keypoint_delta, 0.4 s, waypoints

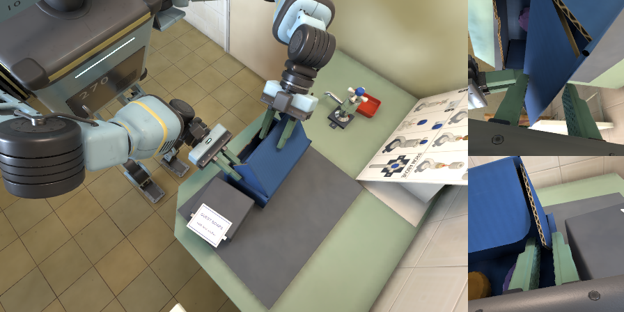R 30 565 226, 76 25 -60, -62 1 -78, 15. L 107 504 290, -27 79 -55, 79 -15 -60, 40. Base. Camera 672, 3 90 43, 100 -3 0

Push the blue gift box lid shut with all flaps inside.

R450490510500500500500500500 L499500500497502504504500498 B500500500
